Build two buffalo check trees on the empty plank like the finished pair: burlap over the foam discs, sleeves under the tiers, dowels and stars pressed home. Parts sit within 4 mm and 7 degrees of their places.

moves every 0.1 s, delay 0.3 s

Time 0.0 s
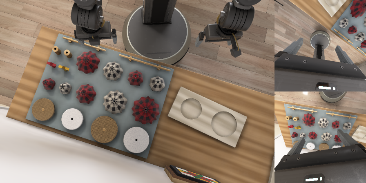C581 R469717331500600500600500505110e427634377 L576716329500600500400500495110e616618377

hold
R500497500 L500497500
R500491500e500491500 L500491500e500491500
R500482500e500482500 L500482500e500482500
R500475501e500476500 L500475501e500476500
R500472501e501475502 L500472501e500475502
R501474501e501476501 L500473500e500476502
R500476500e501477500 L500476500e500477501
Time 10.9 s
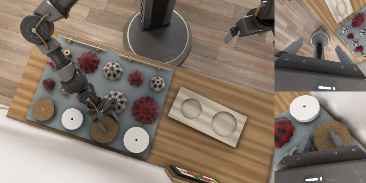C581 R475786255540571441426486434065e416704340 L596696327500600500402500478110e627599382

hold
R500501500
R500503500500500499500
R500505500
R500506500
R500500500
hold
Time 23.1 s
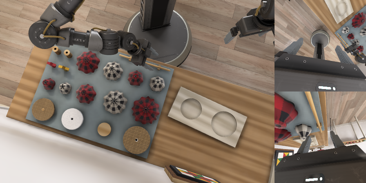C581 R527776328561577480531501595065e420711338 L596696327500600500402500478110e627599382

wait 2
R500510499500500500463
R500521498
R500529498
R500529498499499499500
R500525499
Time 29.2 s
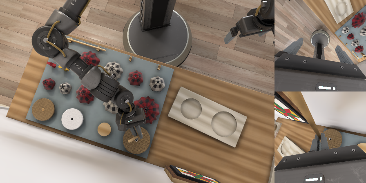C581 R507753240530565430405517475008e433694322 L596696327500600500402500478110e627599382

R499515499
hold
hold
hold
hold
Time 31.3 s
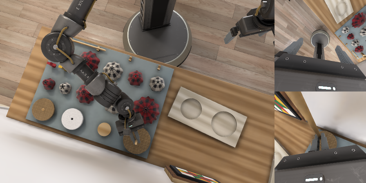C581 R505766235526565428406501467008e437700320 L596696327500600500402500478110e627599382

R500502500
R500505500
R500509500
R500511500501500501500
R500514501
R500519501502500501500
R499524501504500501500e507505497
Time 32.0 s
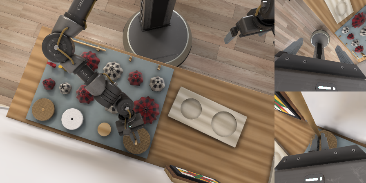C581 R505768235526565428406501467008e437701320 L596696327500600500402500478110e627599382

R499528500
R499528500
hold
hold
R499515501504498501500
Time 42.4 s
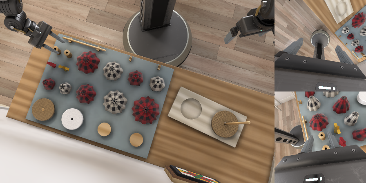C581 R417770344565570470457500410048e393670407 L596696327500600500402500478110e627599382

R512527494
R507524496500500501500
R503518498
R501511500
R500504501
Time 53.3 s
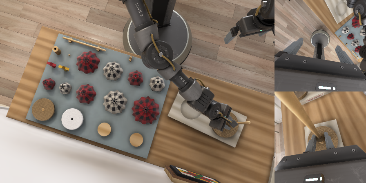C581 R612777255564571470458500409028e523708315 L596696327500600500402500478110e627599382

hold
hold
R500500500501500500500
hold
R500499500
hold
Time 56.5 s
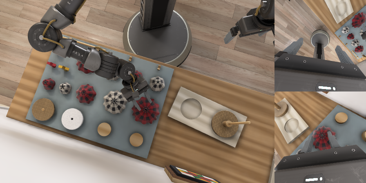C581 R514769276541571442418500443048e425703331 L596696327500600500402500478110e627599382

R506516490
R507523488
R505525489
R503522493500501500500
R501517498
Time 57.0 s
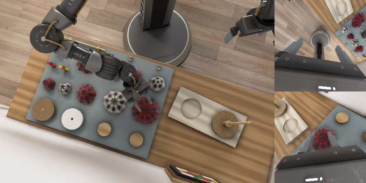C581 R516771274541571442418500443048e426705330 L596696327500600500402500478110e627599382

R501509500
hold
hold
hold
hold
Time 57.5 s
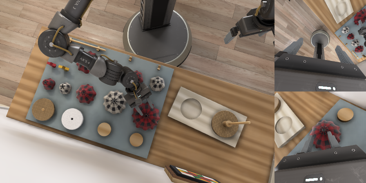C581 R517781271540571442418500443048e430711329 L596696327500600500402500478110e627599382

hold
R500491501
R499482502
R497475505499499500500e492483500
R494474509
R492478511
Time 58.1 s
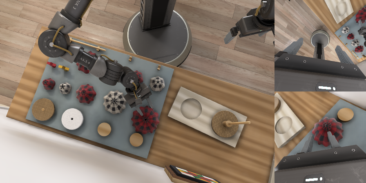C581 R517780271540571442418500443048e430710329 L596696327500600500402500478110e627599382

R493485511
R496493507
hold
hold
R500500499
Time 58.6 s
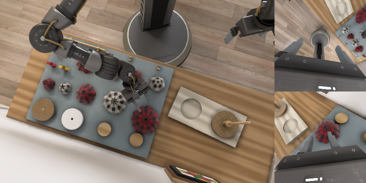C581 R514769275540570442418500443048e425703331 L596696327500600500402500478110e627599382

hold
hold
hold
R499500488
R499500475
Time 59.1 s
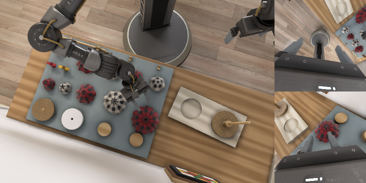C581 R514769276540570442418500443048e424703331 L596696327500600500402500478110e627599382

R499500469
R499500474
R499500484
hold
hold
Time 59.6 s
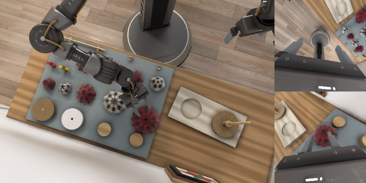C581 R514769268541570442418500443048e426702329 L596696327500600500402500478110e627599382

hold
hold
hold
R503508496
R506516492500501500500
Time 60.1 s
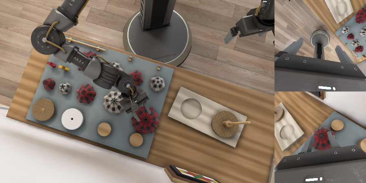C581 R513769264541570442418500443048e428702328 L596696327500600500402500478110e627599382

R508523490
R507524490
R505522494
R502518498501500500500
R500510500
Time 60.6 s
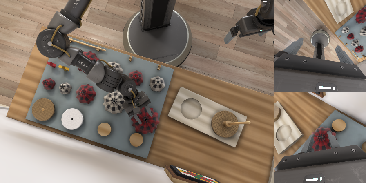C581 R516775261540570441418500443048e431706327 L596696327500600500402500478110e627599382

hold
hold
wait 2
R500499500499500500476
hold
hold
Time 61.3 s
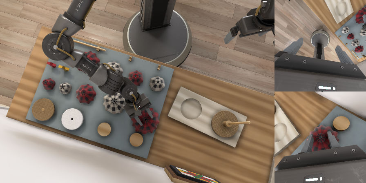C581 R517782260540571442418500443048e434710326 L596696327500600500402500478110e627599382

hold
hold
hold
R500500500500500500490
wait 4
R501486500
R504471500500499500500e498481495
R514458499500497500500
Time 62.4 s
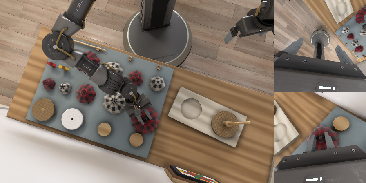C581 R517781260540571442418500443030e433710326 L596696327500600500402500478110e627599382

R525455500501494500500
R536454499501492500500
R542455499500490501500
R544456499500490501500
R544456499500490500500
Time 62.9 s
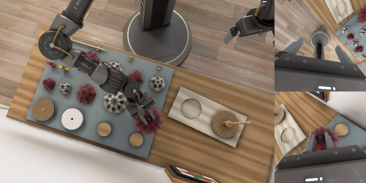C581 R521767260543571443420500440030e434702323 L596696327500600500402500478110e627599381

R544455498500490500500
R544456499500489500500
R544455499500489500500
R543456499500490500500
R543456499500490500500e536469489 Le500500501
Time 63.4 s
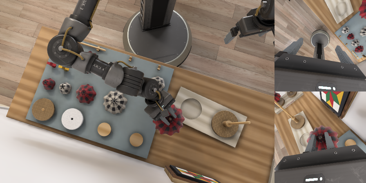C581 R543745259551571451431500427030e448691313 L596696327500600500402500478110e627599381

R543456499500490500500
R544456499500490500500
R545460499500491500500
R550466498500492500500
R554475497500494499500
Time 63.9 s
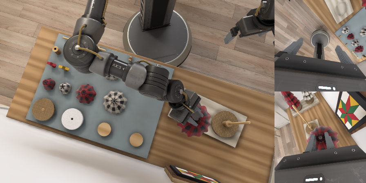C581 R565723258559571462446499416030e466676306 L596696327500600500402500478110e627599382

R559487496499496499500
R560497495
R558504496
R551509496
R534517497
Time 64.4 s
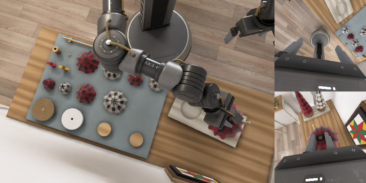C581 R590708257564571470457500410030e491666305 L596696327500600500402500478110e627599382

R516521498
R503516499
R498507499
hold
hold
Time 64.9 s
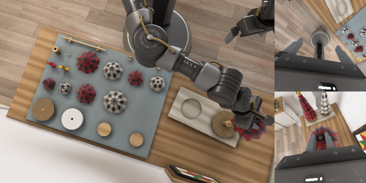C581 R612714256564571470457499410030e514668309 L596696327500600500402500478110e627599382

hold
hold
hold
R500500499
R501500499
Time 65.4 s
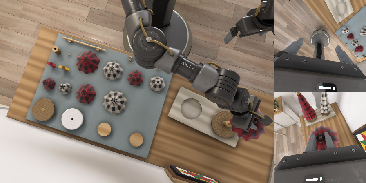C581 R612715255564571469457499410030e514670309 L596696327500600500402500478110e627599382

R501502500
R501503500
R500505500
R500505500
R499505500
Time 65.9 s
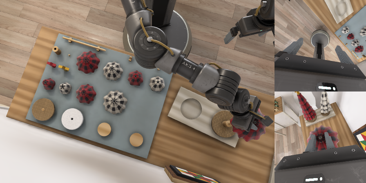C581 R612716255564571469457499410030e515670309 L596696327500600500402500478110e627599382

R500504500
R500503500
hold
hold
hold
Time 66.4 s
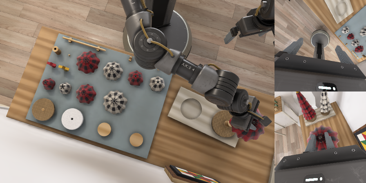C581 R612718255564571469457499410030e514671308 L596696327500600500402500478110e627599382

R499515501
R499530501
R500544500
R500546499500500500500
R500548500
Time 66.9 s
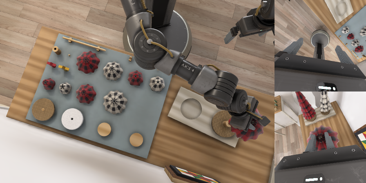C581 R612722255564571469457499410030e514672308 L596696327500600500402500478110e627599382

R500549501
R500549501
R500548500
R500544500
R500540500
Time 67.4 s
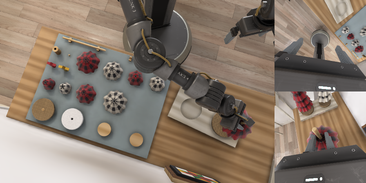C581 R612746255564571470457500410030e514687308 L596696327500600500402500478110e627599382

R500530500
R499519500
R500508501
R500503501
hold
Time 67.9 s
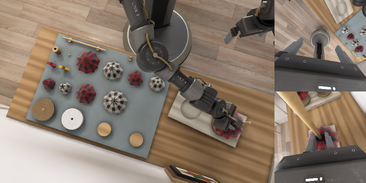C581 R612765255564571469457500410030e518700311 L596696327500600500402500478110e627599382

hold
R500501500500500501518
hold
hold
hold
hold
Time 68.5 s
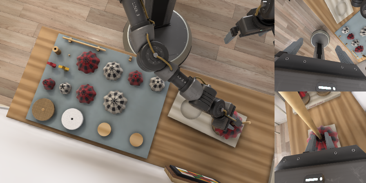C581 R612767255564571469457499410032e518701311 L596696327500600500402500478110e627599382

hold
R489492506
R476485511
R461480511500501499500
R453481509500502498500
R445486503500504498500
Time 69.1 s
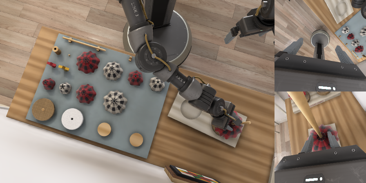C581 R610765257563571469457499410048e516701311 L596696327500600500402500478110e627599382

R442493498499505498500
R440497496499505497500
R439499499499505498500
R440499505500505499500
R440499511500506500500
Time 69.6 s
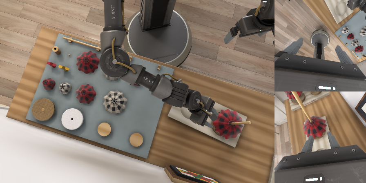C581 R585758259563569464452499412048e486698306 L596696327500600500402500478110e627599382

R441500516501505500500
R443501520501505501500
R444502522501504502500e450492520
R445502524502504502500
R445501526502504502500
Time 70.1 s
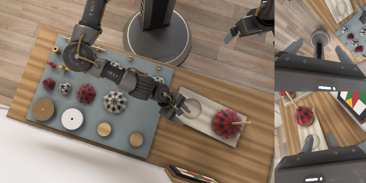C581 R554758263561568459444500417048e456699311 L596696327500600500402500478110e627599382

R446503529502504502500
R447503530502504502500
R447503530502504502500
R448503531502505502500
R449504532501505501500
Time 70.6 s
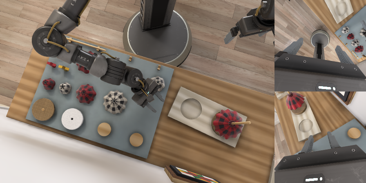C581 R526759276555571456438500422048e431696324 L596696327500600500402500478110e627599382

R450504533501504501500
R449505534501504501500
R450505534501505500500
R451505534500505500500
R452505535500505500500
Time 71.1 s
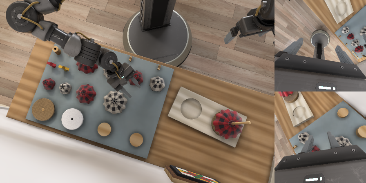C581 R500761292550573453432500427048e410693344 L596696327500600500402500478110e627599382

R452506536500505500500
R452506536500505500500
R451507537499505500500e487476555
R452507537499505499500e492477553
R454507537499505499500
